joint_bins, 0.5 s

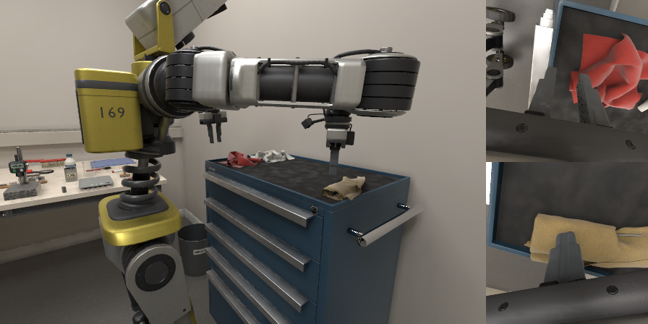R joints 85 52 -84 101 -92 93 -76, 453 -243 459, -1 0 -100, 82 57 0, 0. L joints 97 74 -88 128 -88 93 -36, 352 283 506, 9 1 -100, 100 0 9, 25. Torso joints 483. Base. Camera -117 -626 614, 55 81 -20, 83 -56 0

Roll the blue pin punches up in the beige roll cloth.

130 109 128 95 127 129 51 0 128 128 128 128 128 128 128 59 128 128 128 128
